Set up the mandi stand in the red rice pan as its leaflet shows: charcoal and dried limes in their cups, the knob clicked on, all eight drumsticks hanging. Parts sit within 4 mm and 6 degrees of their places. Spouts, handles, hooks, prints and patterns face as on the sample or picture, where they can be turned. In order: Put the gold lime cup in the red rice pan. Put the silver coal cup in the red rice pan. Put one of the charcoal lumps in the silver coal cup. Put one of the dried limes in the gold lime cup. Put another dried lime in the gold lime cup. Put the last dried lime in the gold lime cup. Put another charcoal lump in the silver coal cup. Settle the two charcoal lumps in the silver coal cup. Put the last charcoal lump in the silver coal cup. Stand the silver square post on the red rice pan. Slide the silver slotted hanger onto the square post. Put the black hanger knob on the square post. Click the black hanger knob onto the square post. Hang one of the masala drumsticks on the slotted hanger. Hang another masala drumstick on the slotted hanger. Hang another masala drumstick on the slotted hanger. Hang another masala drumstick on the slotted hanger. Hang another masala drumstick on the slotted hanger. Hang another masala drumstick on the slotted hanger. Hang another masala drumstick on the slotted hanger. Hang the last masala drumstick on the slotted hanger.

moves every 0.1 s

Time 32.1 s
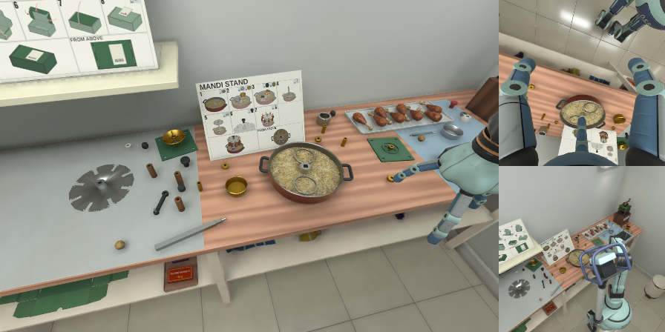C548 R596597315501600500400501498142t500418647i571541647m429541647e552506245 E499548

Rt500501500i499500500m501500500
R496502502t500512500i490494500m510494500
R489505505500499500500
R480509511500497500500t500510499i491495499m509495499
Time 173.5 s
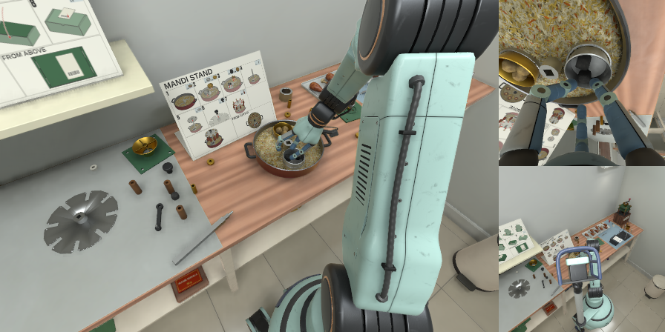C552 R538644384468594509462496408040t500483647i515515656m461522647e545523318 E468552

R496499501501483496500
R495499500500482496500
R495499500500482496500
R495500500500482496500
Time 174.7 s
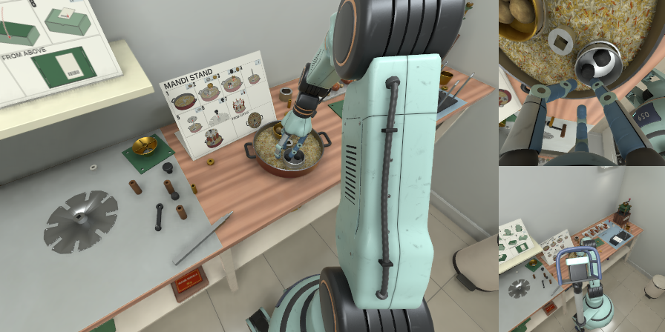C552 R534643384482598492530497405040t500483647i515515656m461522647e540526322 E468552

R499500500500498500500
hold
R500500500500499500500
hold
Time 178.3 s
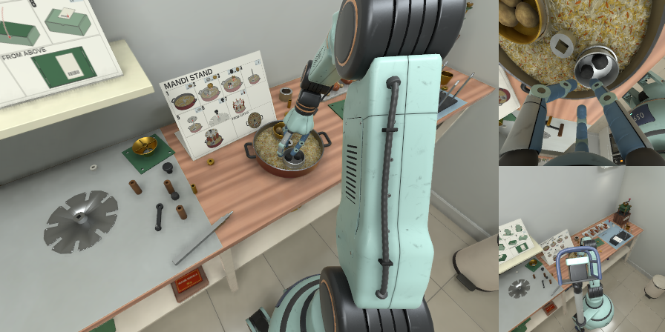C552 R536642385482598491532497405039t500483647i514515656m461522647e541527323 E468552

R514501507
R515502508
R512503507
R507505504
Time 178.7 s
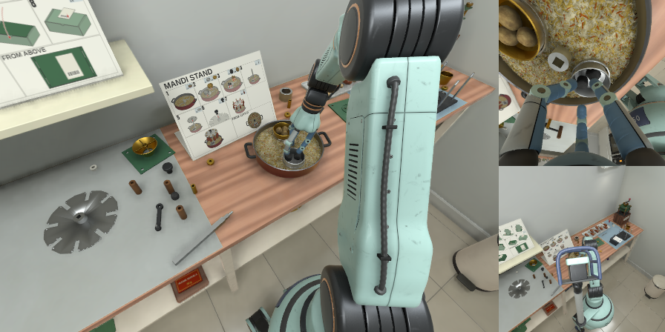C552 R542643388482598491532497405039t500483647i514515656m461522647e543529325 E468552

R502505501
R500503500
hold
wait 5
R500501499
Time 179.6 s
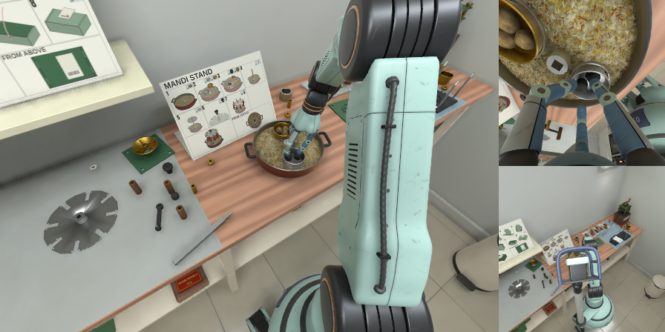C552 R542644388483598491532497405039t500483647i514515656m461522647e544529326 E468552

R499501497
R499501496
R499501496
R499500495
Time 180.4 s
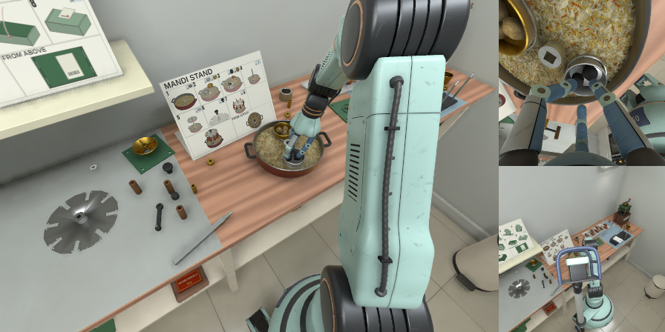C552 R541644384483598491532497405039t500483647i513515656m461522647e543527324 E468552

R499502495
R499501495
R499501495
R499501495
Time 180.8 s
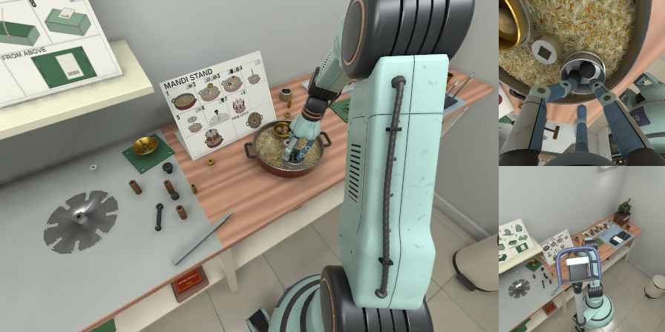C552 R541645382482598491532497405039t500483647i514515656m461522647e543527323 E468552

R499501496
R500502496
R500502496
R499502496
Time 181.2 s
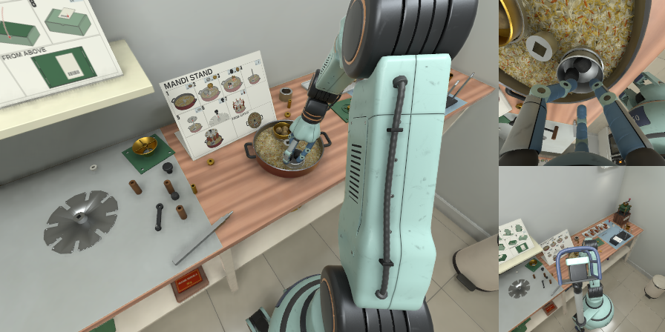C552 R541646380482598491532497405039t500483647i514515656m461522647e543526322 E468552

R499502496
R500500497
R500498498
R500496499
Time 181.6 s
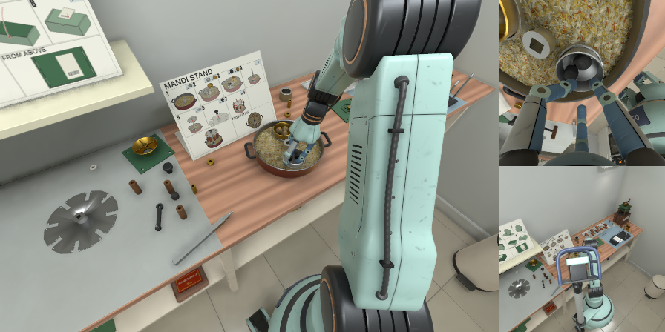C552 R540645379482598491532497405039t500483647i514514656m461522647e543525321 E468552

R499494499
R497493497
R495494495
R495496495
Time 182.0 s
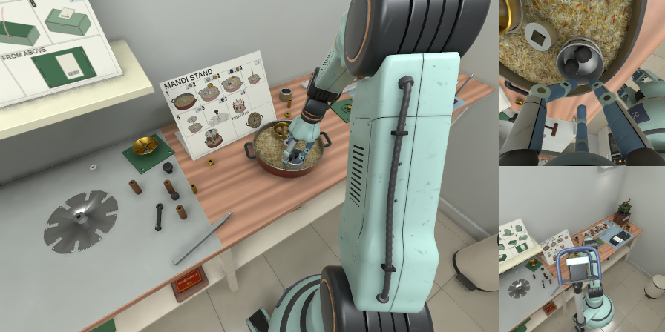C552 R539643377482598491532497405039t500483647i514515656m461522647e542524319 E468552

R495497496
R496498497
hold
R500500500
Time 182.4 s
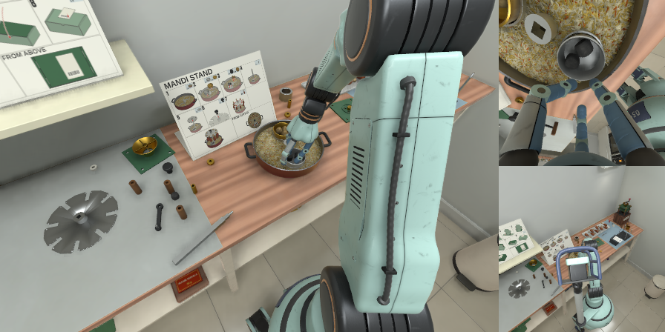C552 R538642376482598491532497405039t500483647i514515656m461522647e541523318 E468552

hold
hold
hold
R502500506
R504501513
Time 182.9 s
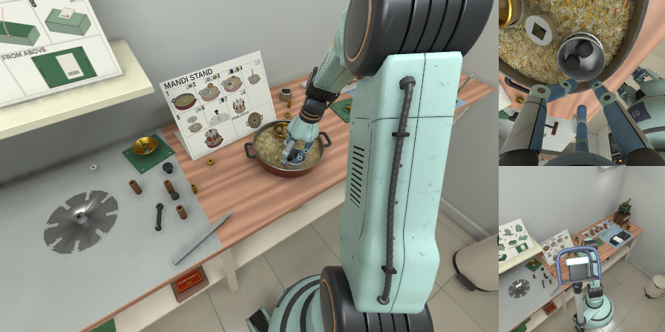C552 R538642377482598491532497405039t500483647i514515656m461522647e542523319 E468552

R507501520
R509501523
R508501522
R506501518
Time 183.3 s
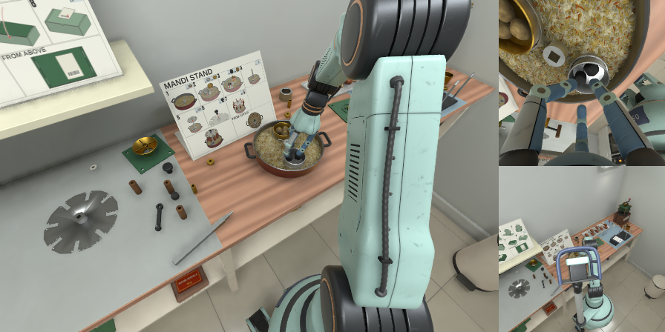C552 R541642386482598491532497405039t500483647i514515656m461522647e543528324 E468552

R504502511
R502504505
R500505502
R500505500
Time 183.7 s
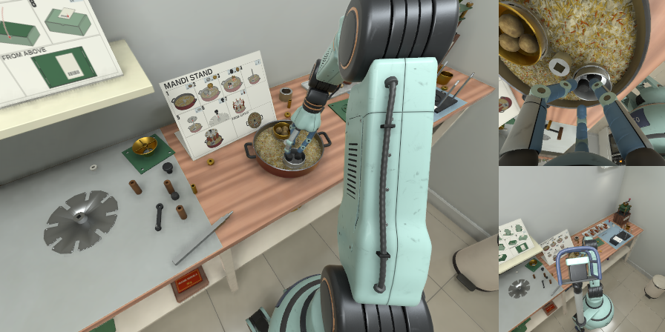C552 R543644390482598491532497405039t500483647i514515656m461522647e544530327 E468552

hold
hold
R499502500
hold
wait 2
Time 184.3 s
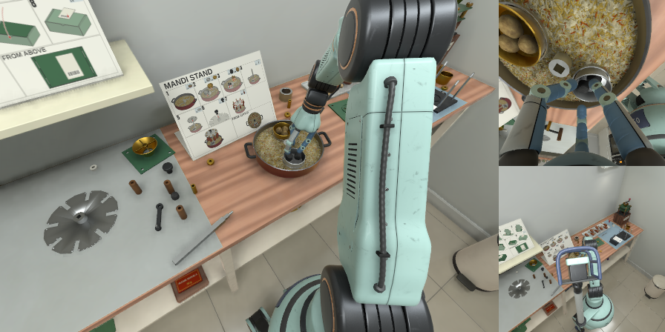C552 R543644390483598491532497405039t500483647i513515656m461522647e544530327 E468552

R499502498
R499502497
R499503496
R499503494
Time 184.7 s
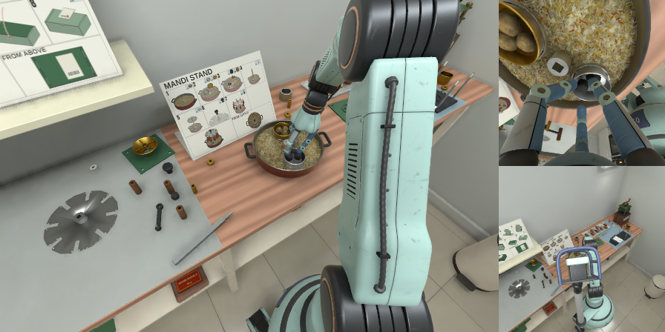C552 R542644389483598491532497405038t500483647i514512656m461522647e544530326 E468552

R498503493
R498503493
hold
hold
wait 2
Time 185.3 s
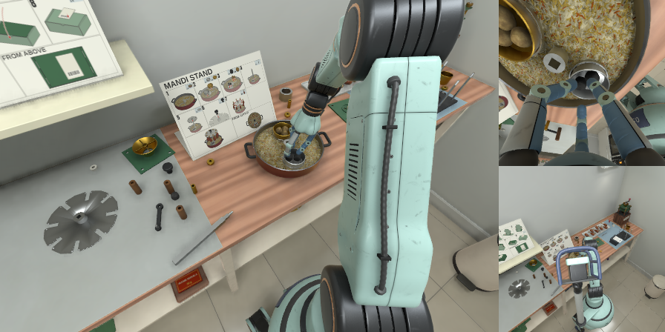C552 R542644387483598491533497405037t500483647i513510655m461522647e544529325 E468552

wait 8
R500502500
R500501502
R500499502
R499497501
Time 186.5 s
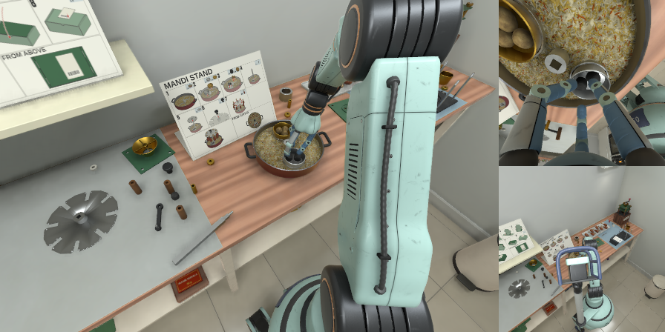C552 R542644388483598491532497405039t500483647i514514656m461522647e544529325 E468552

R498497497
R497498494
R498501496
R500503499
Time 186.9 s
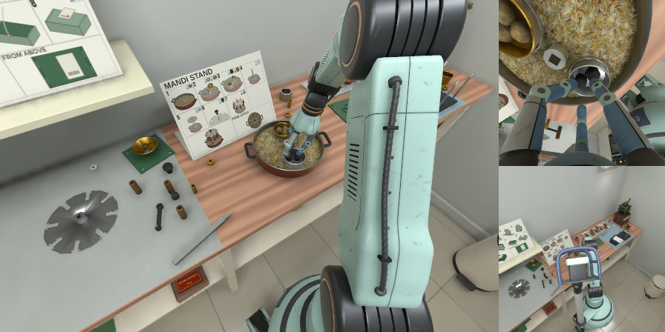C552 R541644386483598491532497405039t500483647i514515656m461522647e543528324 E468552

R500504500
R500503500
Rt500500499
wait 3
R499502498
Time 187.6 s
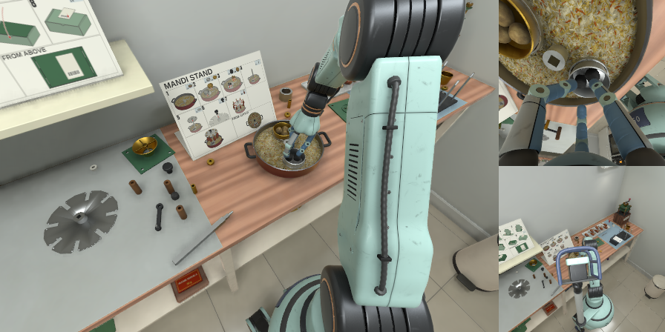C552 R541644386483598491532497405039t500483646i513515656m461522647e543528325 E468552

R499503497
R499503495
R499503494
R499503494
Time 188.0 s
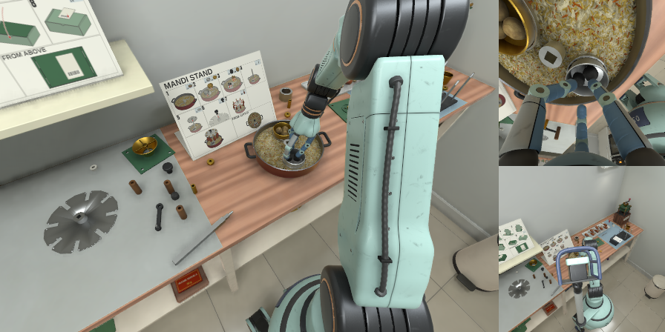C552 R541644384483598491532497405038t500483646i512514655m461522647e543527324 E468552

R499503494
R499504495
R499503495
hold
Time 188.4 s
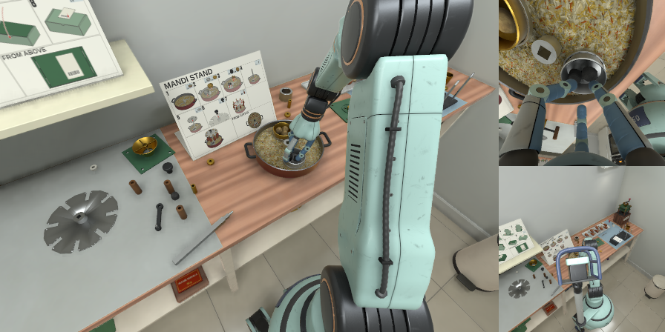C552 R541645382483598491532497405039t500483646i512516655m461522647e543527323 E468552

hold
hold
hold
hold
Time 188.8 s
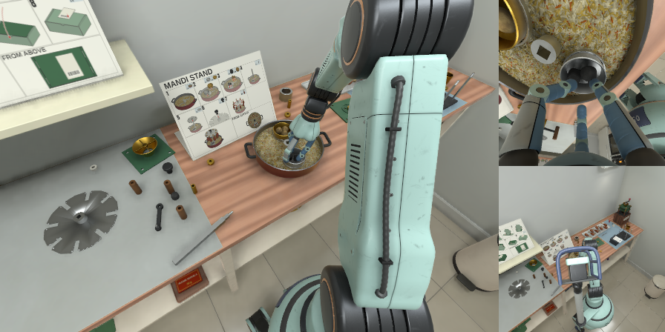C552 R541645382482598491532497405039t500483646i514515656m461522647e543527323 E468552

hold
hold
hold
hold
hold
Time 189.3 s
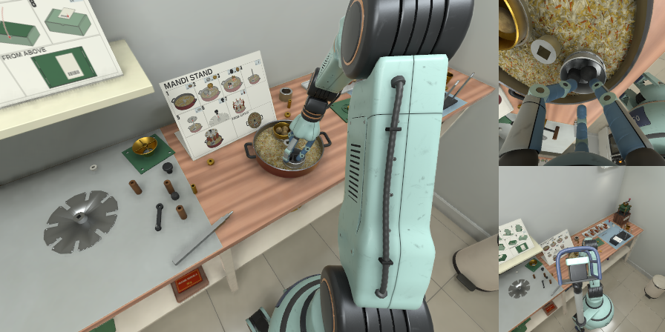C552 R541645382482598491532497405039t500483646i514515656m461522647e543527323 E468552

hold
hold
hold
hold
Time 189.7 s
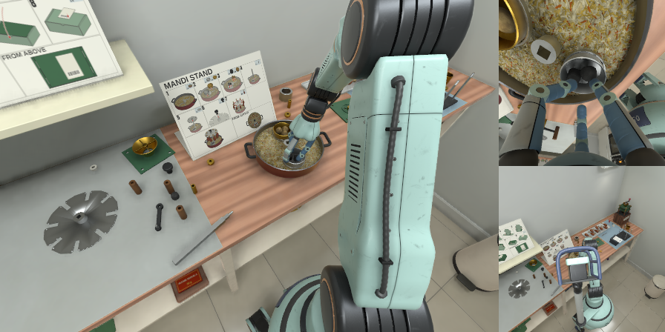C552 R541645382482598491532497405039t500483646i514515656m461522647e543527323 E468552

hold
hold
hold
hold
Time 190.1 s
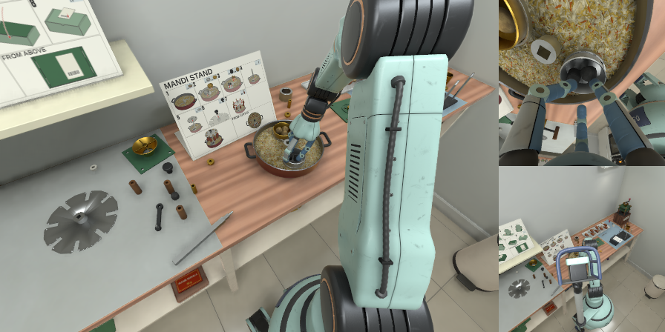C552 R541645382482598491532497405039t500483646i514515656m461522647e543527323 E468552

hold
hold
hold
hold
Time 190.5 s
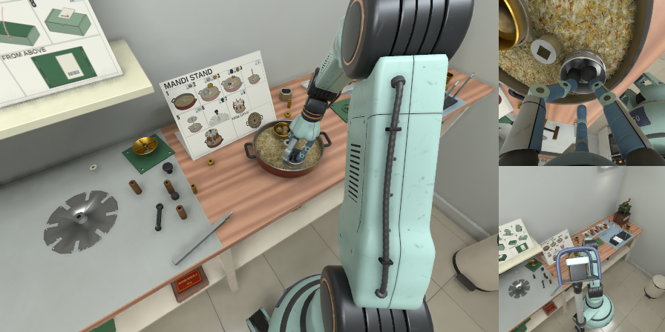C552 R541645382482598491532497405039t500483646i514515656m461522647e543527323 E468552

R500501499
R500502498
R499503498
R499503498
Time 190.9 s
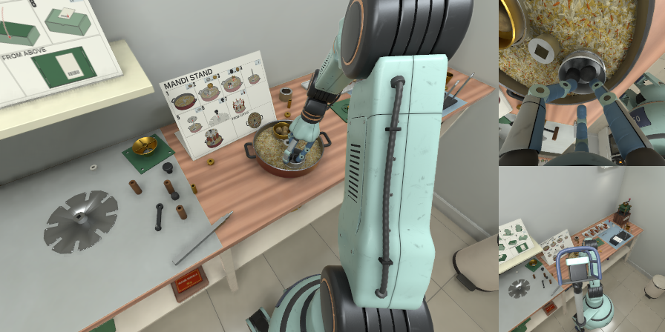C552 R540646381482598491532497405039t500483646i514515656m461522647e543527323 E468552

hold
R500501499
hold
hold
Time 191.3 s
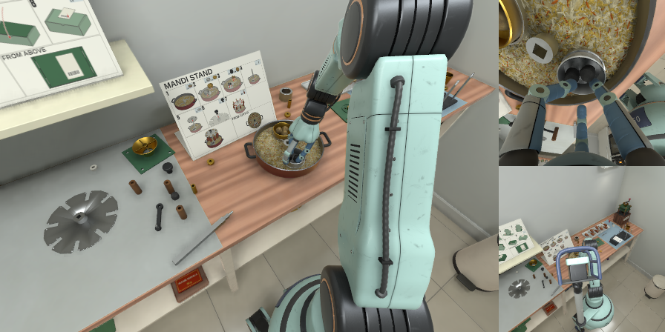C552 R540647381482598491532497405039t500483646i514515656m461522647e543527323 E468552

hold
hold
hold
hold
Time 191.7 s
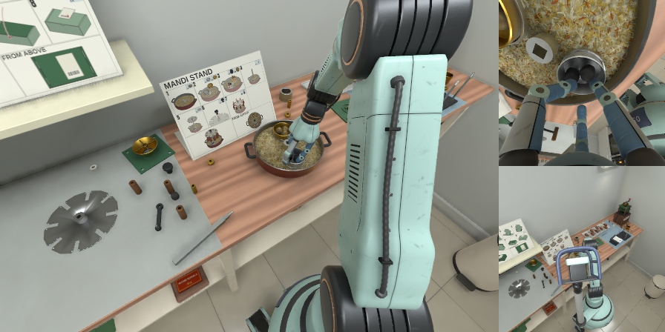C552 R540647381482598491532497405039t500483646i514515656m461522647e543527323 E468552

hold
hold
hold
hold
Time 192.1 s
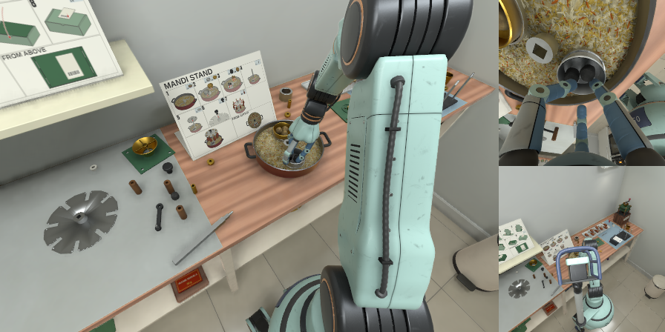C552 R540647381482598491532497405039t500483646i514515656m461522647e543527323 E468552

hold
hold
hold
hold
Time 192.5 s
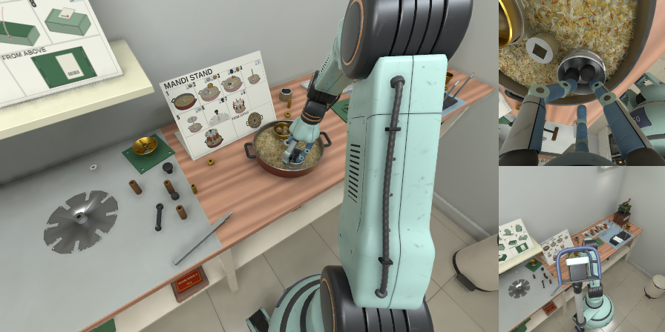C552 R540647381482598491532497405039t500483646i514515656m461522647e543527323 E468552

hold
hold
hold
hold
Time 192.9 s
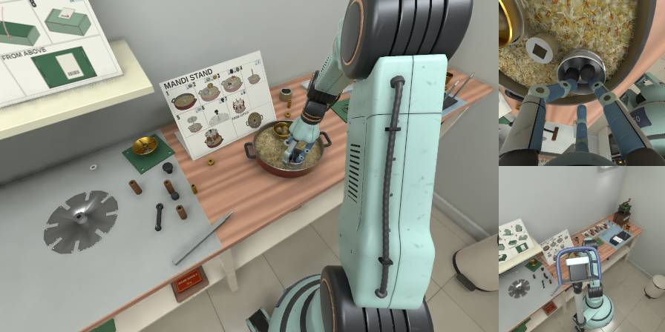C552 R540647381482598491532497405039t500483646i514515656m461522647e543527323 E468552

hold
hold
hold
hold
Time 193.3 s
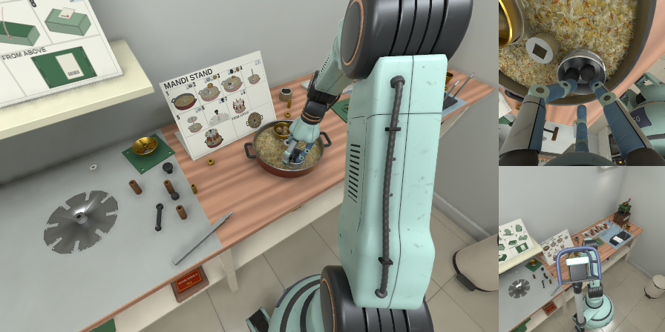C552 R540647381482598491532497405039t500483646i514515656m461522647e543527323 E468552

hold
hold
hold
hold
R500499500
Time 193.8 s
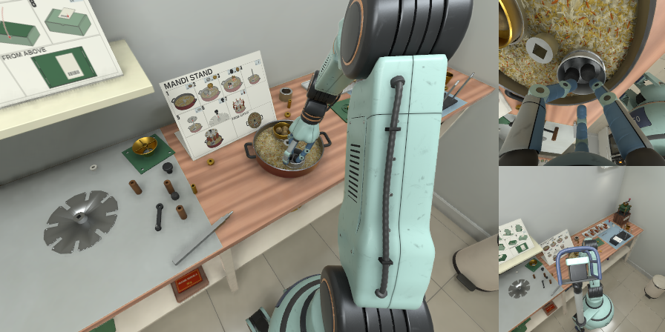C552 R540647381482598491532497405039t500483646i514515656m461522647e543527323 E468552

R500498499
R500496499
R500494500
R500494501
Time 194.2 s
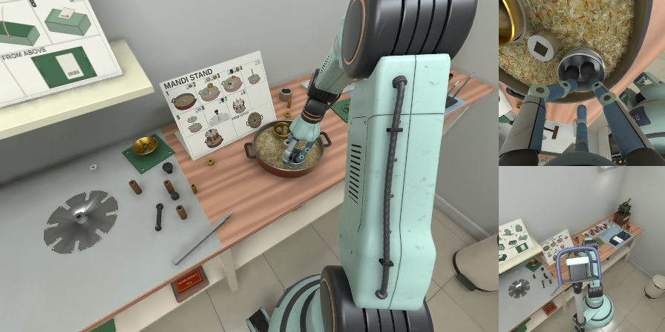C552 R540645381482598491532497405039t500483646i514515656m461522647e543526322 E468552

R500495500
R500497500
hold
hold
hold
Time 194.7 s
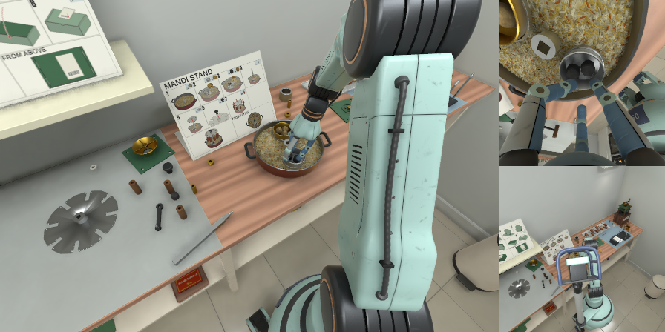C552 R540643381482598491532497405039t500483646i514515656m461522647e543525321 E468552

R501500507
R502500514
R502502514
R502503510
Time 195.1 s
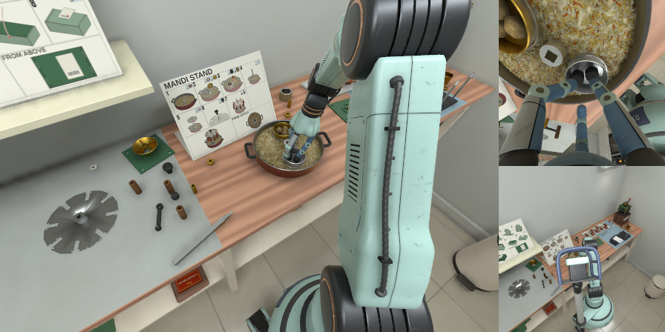C552 R541644385482598491532497405039t500483646i514515656m461522647e543528324 E468552

R501504505
R500505501
hold
hold
hold
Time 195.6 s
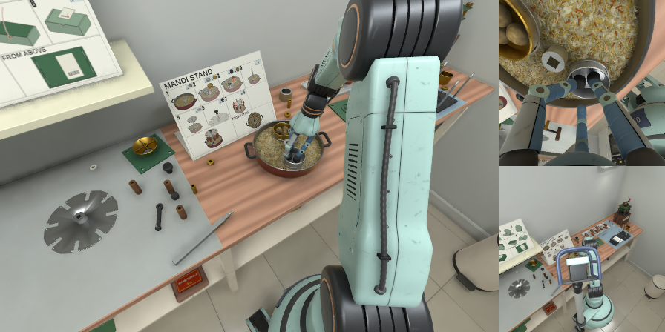C552 R541645386483598491532497405039t500483646i514515656m461522647e543529325 E468552

hold
R499501498
R498501496
R497501495
R497501495
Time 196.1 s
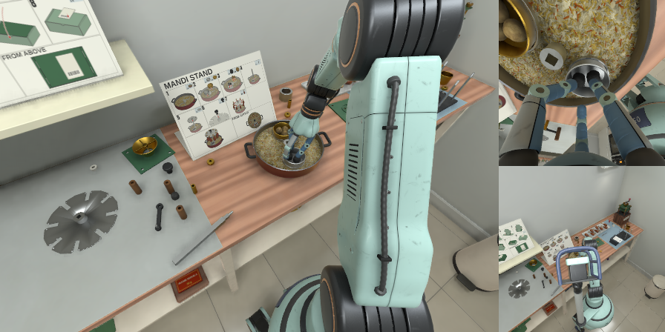C552 R541645385483598491532497405039t500483646i513514656m461522647e543528325 E468552

R497501495
R498501495
R498501496
R497501496
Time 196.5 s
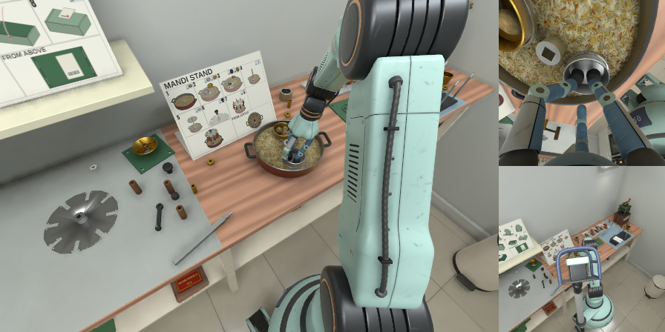C552 R540645383483598491532497405039t500483646i513514656m461522647e543527323 E468552

R498501497
hold
hold
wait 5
R501501501
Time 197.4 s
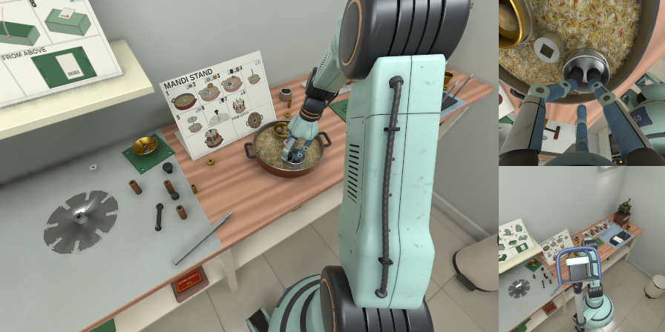C552 R539645382483598491532497405038t500483646i513514656m461522647e542527323 E468552

R502501502
hold
hold
hold
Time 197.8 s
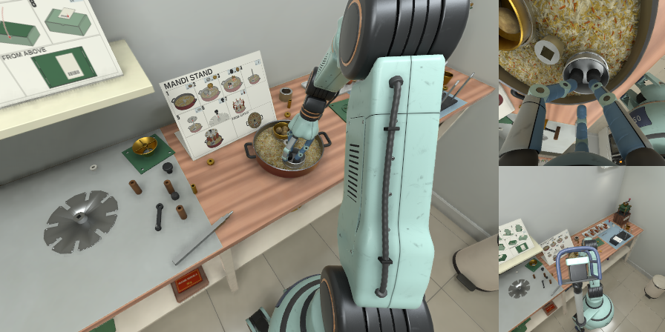C552 R540645383483598491532497405038t500483646i512515656m461522647e543527323 E468552

R500500501
R500497501
R500495500
R499493497
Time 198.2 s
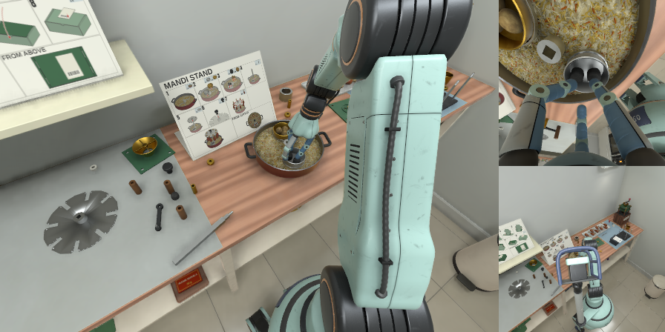C552 R540644383482598491532497405039t500483646i514515656m461522647e543527323 E468552

R499492494
R499493493
R500495493
R500497496
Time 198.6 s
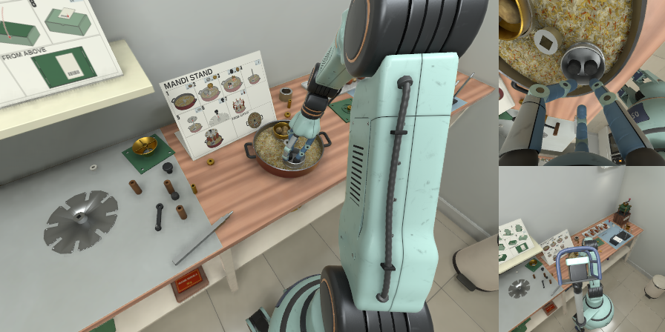C552 R540641380482598491532497405039t500483646i514515656m461522647e542524320 E468552

hold
R500500500
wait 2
R500502503
R501505506
